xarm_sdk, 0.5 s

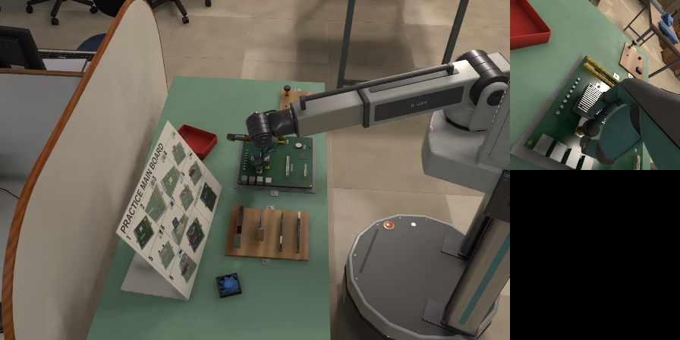R 607 304 69, -4 12 -99, 27 -95 -12, 30, tips 15 25 122, 24 69 123, 6 69 122, -9 30 73, -17 31 64. Base. Camera 96 1384 1228, 31 -63 -71, -90 -44 0
arm.set_servo_cartesian([607.4, 303.7, 68.8, -172.8, 0.2, 16.0])
arm.set_gripper_position(270)
arm.move_thumb(15.0, 24.7, 121.7)
arm.move_index(24.1, 69.2, 122.7)
arm.move_middle(6.2, 69.5, 122.3)
arm.move_ring(-8.5, 29.7, 73.5)
arm.move_little(-17.3, 30.9, 63.8)
base.move(0.0, 0.0, 0.0)

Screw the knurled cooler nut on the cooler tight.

arm.set_servo_cartesian([606.0, 305.4, 67.7, -173.1, 0.5, 79.3])
arm.set_gripper_position(256)
arm.move_thumb(15.0, 25.7, 121.7)
arm.move_index(23.3, 68.6, 122.7)
arm.move_middle(6.1, 69.1, 122.2)
arm.move_ring(-8.4, 31.5, 77.9)
arm.move_little(-17.7, 32.2, 69.6)
